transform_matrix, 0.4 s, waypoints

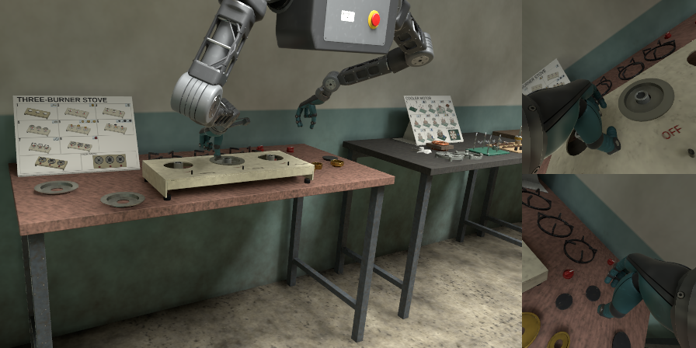R 479 -402 175, 0 0 -100, 99 17 0, 45, tips 15 17 124, 24 76 126, 6 77 126, -10 40 66. L 394 130 112, 18 -7 -98, -97 13 -19, 26, tips 17 -18 106, 16 -76 107, 6 -43 74, -10 -41 66. Base. Camera -907 965 490, 74 -61 -27, -62 -78 6
right matrix: -0.169 0.986 -0.002 0.479 0.986 0.169 0.000 -0.402 0.000 -0.002 -1.000 0.175; gripper: 0.045; thumb: 0.015 0.017 0.124; index: 0.024 0.076 0.126; middle: 0.006 0.077 0.126; ring: -0.010 0.040 0.066
left matrix: -0.139 -0.974 0.179 0.394 -0.989 0.127 -0.075 0.130 0.050 -0.187 -0.981 0.112; gripper: 0.026; thumb: 0.017 -0.018 0.106; index: 0.016 -0.076 0.107; middle: 0.006 -0.043 0.074; ring: -0.010 -0.041 0.066
base: 0.000 0.000 0.000

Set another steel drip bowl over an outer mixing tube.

right matrix: -0.169 0.986 -0.002 0.479 0.986 0.169 0.000 -0.402 0.000 -0.002 -1.000 0.174; index: 0.024 0.077 0.125; ring: -0.010 0.041 0.065
left matrix: 0.222 -0.960 0.169 0.441 -0.975 -0.224 0.005 0.273 0.033 -0.165 -0.986 0.102; gripper: 0.027
